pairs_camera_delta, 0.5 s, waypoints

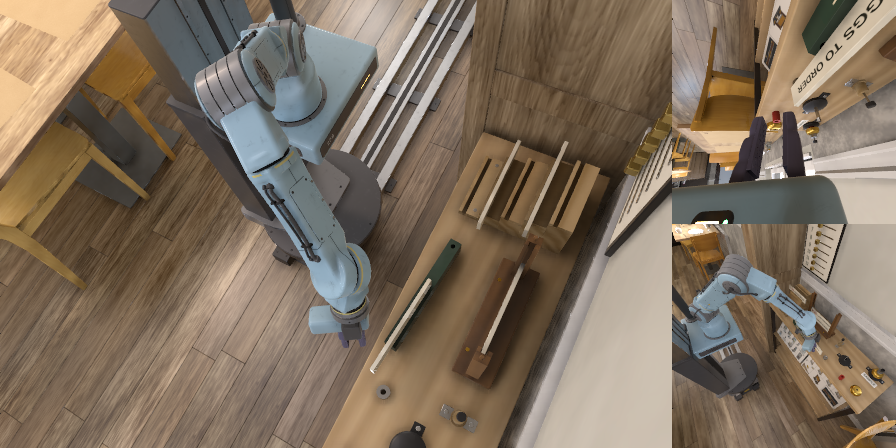R 43 217 1039, 19 72 66, 98 -11 -15, 20. Base. Camera 2021, -15 -38 -91

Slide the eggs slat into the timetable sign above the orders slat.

position x=+33 y=-13 z=-12 rotation rx=+3.9 ry=+10.1 rz=+31.7 | base forward=+0 left=+0 turn_left=+0.0
